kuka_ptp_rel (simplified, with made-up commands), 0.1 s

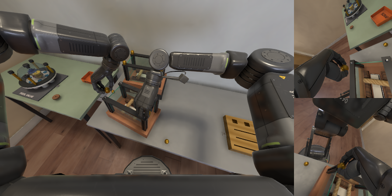R joints 94 24 -94 103 129 -76 -77, 302 -6 252, 0 0 -100, -87 50 0, 17, tips 16 29 124, 21 61 125, 3 62 126, -12 56 122, -28 58 109. L joints 118 26 -121 100 102 -104 151, 424 202 278, -13 -3 -99, 0 -100 3, 18, tips 15 -29 124, 21 -61 126, 4 -62 125, -12 -55 122, -28 -57 109. Torso joints 365. Base. Head 0 51. Camera 71 1 650, 62 0 -79, 0 -100 0

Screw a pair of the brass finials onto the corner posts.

R: PTP_REL {A1 -0.09, A2 -1.21, A3 -0.49, A4 -0.96, A5 0.19, A6 -0.08, A7 -0.96}
R: GRIP(2.4)
L: PTP_REL {A1 -1.14, A2 0.52, A3 -0.90, A4 -2.12, A5 0.93, A6 -0.43, A7 1.01}
L: GRIP(2.7)
SET_torso({t1 -2.7})
